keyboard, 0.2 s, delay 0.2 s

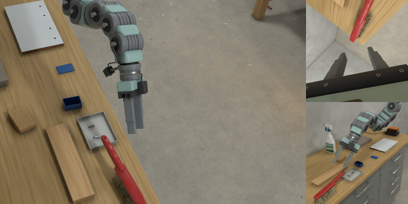R 63 1085 856, 18 75 -64, 37 55 74, 56. Base. Camera 1294, 8 75 66, 99 -10 0

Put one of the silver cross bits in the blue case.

> a19 f13 w21 i3 q2 j11 x33
